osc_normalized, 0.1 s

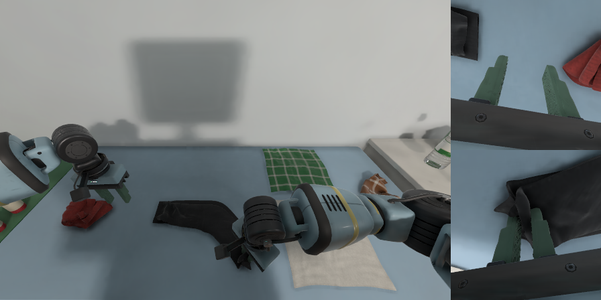R 368 -63 815, 6 4 -100, 79 61 7, 13. L 488 320 899, 0 -5 -100, 0 100 -5, 42. Base. Head 0 40. Camera 192 0 1337, 77 0 -64, 0 -100 0

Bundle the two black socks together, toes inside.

[0.004, 0.005, 0.000, 0.000, 0.000, 0.000, 0.85, 0.000, 0.000, 0.000, 0.000, 0.000, 0.000, 0.23, 0.000, 0.000, 0.000, 0.000, 0.000]
